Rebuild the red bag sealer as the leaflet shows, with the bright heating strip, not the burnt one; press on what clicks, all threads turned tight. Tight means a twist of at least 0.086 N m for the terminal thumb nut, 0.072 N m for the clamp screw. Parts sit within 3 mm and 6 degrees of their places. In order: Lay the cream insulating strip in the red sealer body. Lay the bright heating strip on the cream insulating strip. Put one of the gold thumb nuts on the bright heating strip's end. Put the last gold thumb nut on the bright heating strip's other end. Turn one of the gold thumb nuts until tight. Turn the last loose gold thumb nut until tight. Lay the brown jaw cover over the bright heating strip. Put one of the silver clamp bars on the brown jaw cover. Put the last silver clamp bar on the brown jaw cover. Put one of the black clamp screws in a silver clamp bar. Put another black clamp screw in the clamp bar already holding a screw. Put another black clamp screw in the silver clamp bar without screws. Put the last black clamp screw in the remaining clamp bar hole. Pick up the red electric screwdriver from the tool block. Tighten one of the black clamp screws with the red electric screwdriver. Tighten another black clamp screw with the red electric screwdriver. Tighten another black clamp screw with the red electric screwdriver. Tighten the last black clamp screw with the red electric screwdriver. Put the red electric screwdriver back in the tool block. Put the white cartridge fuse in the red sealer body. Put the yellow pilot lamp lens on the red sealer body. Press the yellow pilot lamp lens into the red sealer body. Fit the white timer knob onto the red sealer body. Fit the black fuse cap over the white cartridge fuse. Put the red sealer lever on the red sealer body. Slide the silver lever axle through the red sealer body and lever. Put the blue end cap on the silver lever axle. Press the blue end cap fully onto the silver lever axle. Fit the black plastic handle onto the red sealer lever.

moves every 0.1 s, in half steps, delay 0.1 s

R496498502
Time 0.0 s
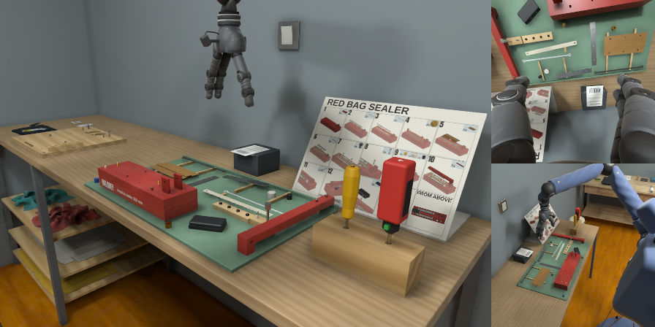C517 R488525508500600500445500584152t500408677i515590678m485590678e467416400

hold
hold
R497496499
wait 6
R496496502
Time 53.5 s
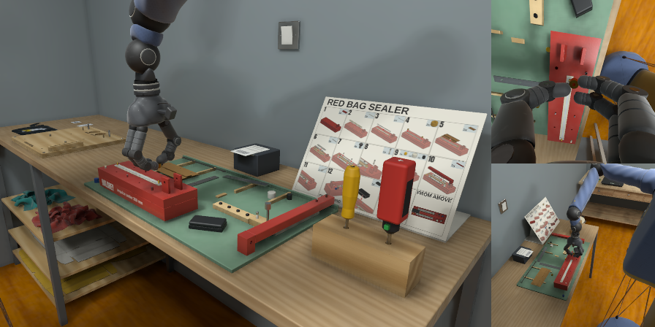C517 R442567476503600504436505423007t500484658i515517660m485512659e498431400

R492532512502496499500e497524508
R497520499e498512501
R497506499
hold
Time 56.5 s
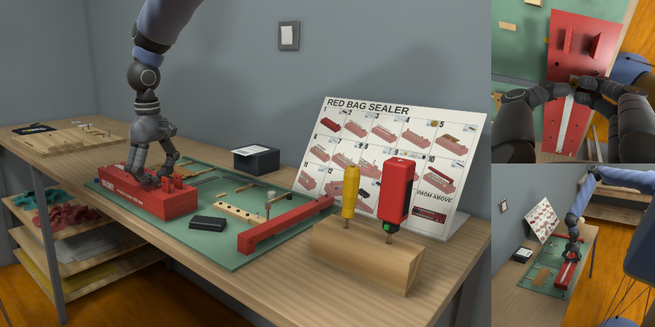C517 R441576478504600505438506421007t500484658i515516660m485512659e497436401

R501498502500546500500
R501498502500554500500
R502498504500552500500e496512502
R501498502499532498500i500499500
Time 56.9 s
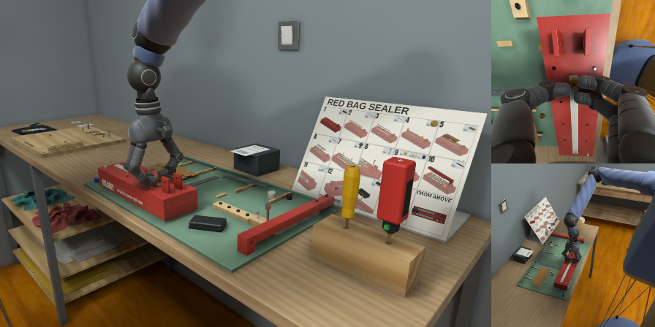C517 R442576478504600503417506445007t500485658i515516660m485512659e496439401

Rt500499500i500501500m500501500
R496498502500502500500t500497500i500503500m500503500
Rt500496500i500504500m500504500
Rt500495500i500505500m500505500
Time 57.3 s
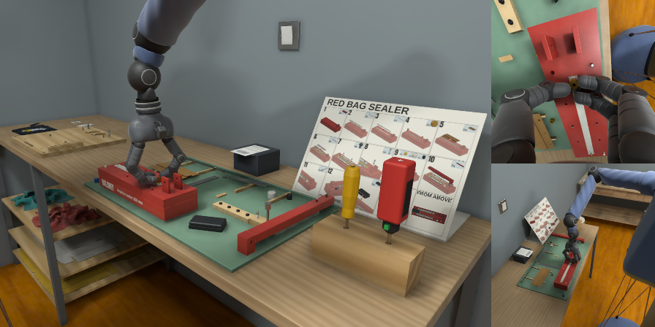C517 R442576479505600503412506453010t500483658i515518660m485513659e496439401

Rt500495500m500507500
Ri500502500
Rm500504500
Rm500502501
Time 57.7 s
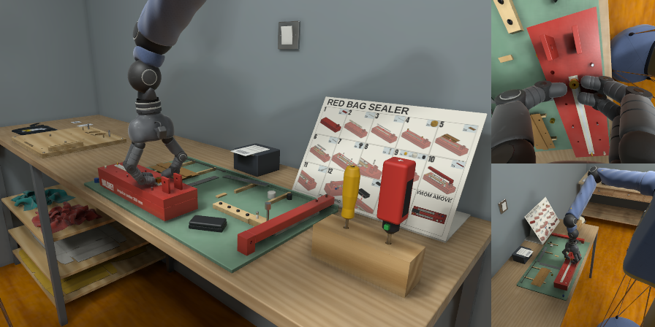C517 R442576479505600503412506453020t500478658i515521660m485520659e496439401

R497496499
R497490499
R496484502
R496472502
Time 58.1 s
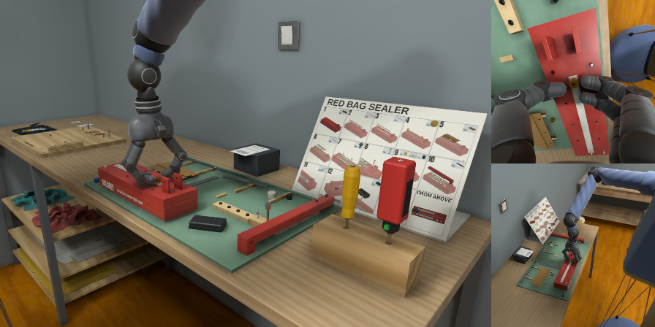C517 R442575479505600503412506453022t500477658i515521660m485521660e497438401

R498464501
R498476501
hold
R497498499
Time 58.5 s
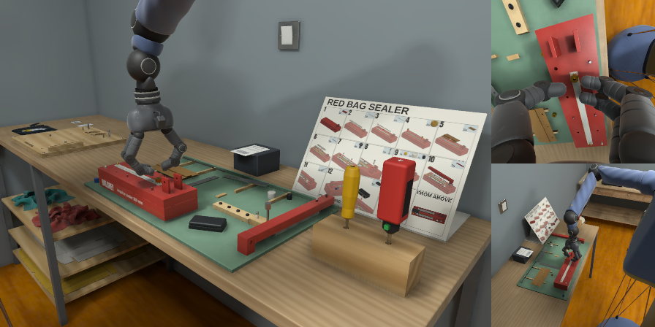C517 R442570479505600503412506453022t500477658i515521660m485521660e497436401

hold
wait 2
R493498527500476500500
R488500556498452501500
R485502579498434501500e482486572
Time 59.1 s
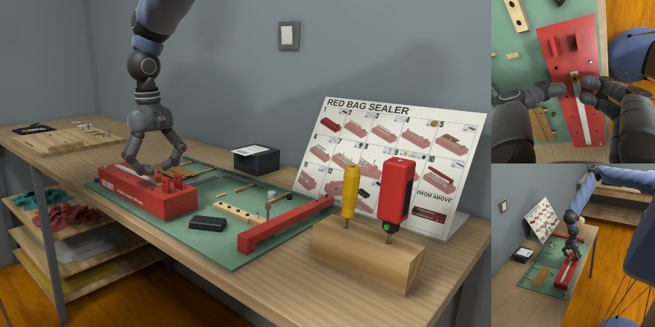C517 R441570482504600503418505443022t500477658i515521660m485521660e496435406

R484502591498422501500
R483500598500414500500
R481504599502412499500
R481510599503410501500e465488584
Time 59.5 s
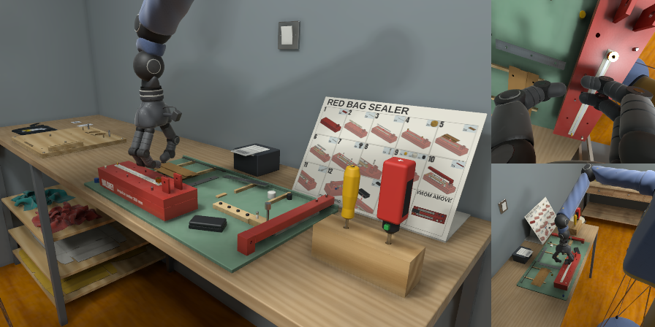C517 R438572505501600504472504404022t500477658i515521660m485521660e489432425

R482520591503412501500e460490586
R487540567504420500500e466506566
R491560539504430500500e474520545
R495558513504450500500e487528519
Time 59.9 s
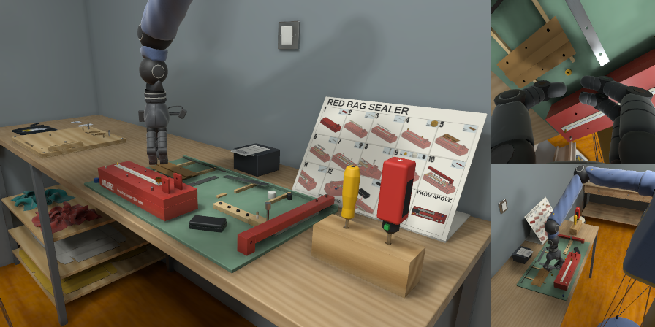C517 R435579519499600504526504404022t500477658i515521660m485521660e482432440

R499544503504472498500
R498524496502488499500
R497506499
hold
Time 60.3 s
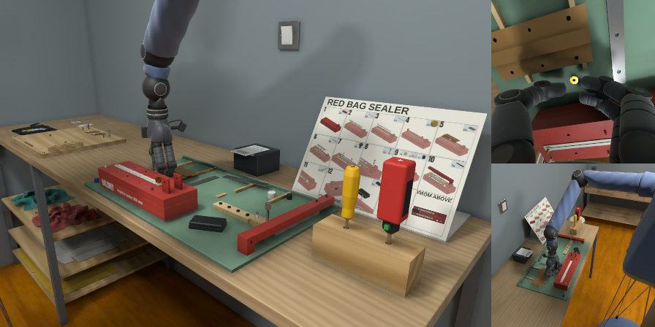C517 R435587520498600505545505411022t500477658i515521660m485521660e480435442

hold
hold
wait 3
R497508499
R497518499
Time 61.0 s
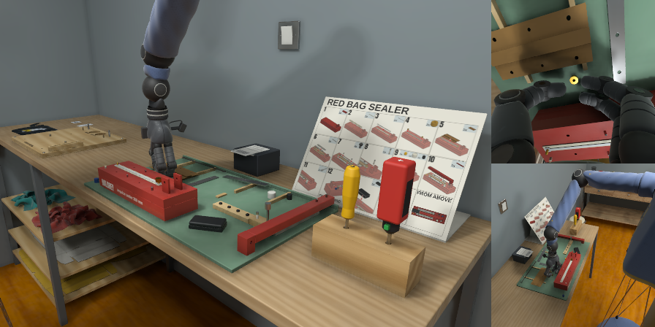C517 R435587520498600505545506411022t500477658i515521660m485521660e480435442

R497520499e498528496
R496514502e500532491
R496512500e501534488
R497510499e501532488
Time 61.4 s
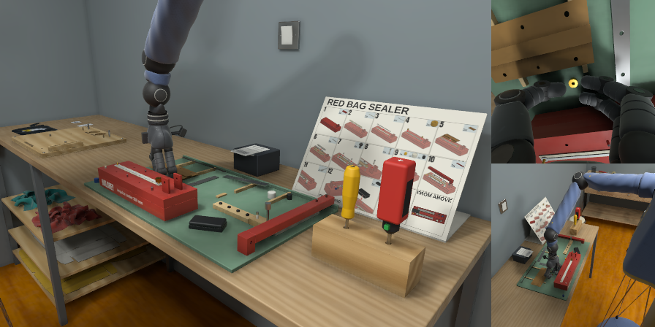C517 R435592520498600505545506411022t500477658i515521660m485521660e480441440

R500504500e502518490
R498500501
hold
hold
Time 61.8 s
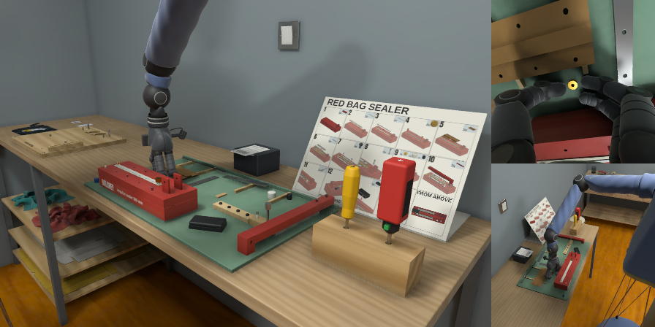C517 R435593520498600505544505411021t500477658i515521660m485521660e481443439

hold
R498496501t500504500i500496500m500496500
Rt500505500m500495500
Ri500495500m500495500
Rt500503500i500495500m500495500
